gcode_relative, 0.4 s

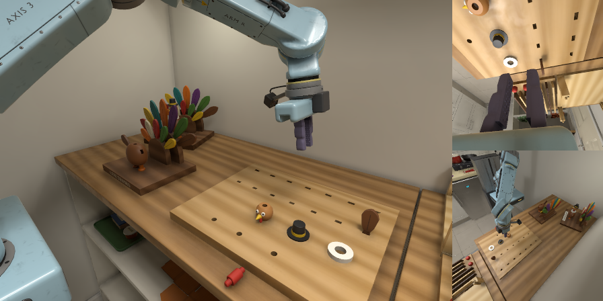R 601 -292 192, 0 -17 -98, 100 -1 0, 19. Base. Camera 145 -482 363, 69 62 -38, 66 -75 -1

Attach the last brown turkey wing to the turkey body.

G91 G1 X15.0 Y-83.3 Z-41.0 A6.9 B0.2 C0.4 S19.0
